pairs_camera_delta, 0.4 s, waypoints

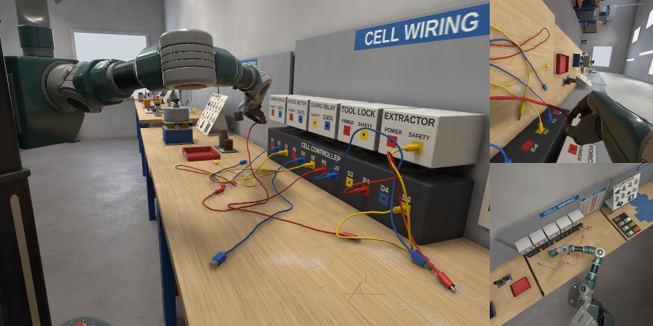R 55 -142 1078, 55 46 70, -70 -20 69, 0, tips 14 39 124, 16 59 126, 7 45 63, -11 43 56, -22 42 51. Base. Camera 339, 1 -97 -25

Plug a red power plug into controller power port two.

position x=+23 y=+44 z=+41 rotation rx=+0.2 ry=+12.0 rz=+3.0 grip=+1 thumb thumb_x=+6 thumb_y=+29 thumb_z=-14 index index_x=+6 index_y=-34 index_z=-17 middle middle_x=+0 middle_y=+0 middle_z=+0 ring ring_x=+0 ring_y=+0 ring_z=+0 little little_x=+0 little_y=+0 little_z=+0 | base forward=+0 left=+0 turn_left=+0.0
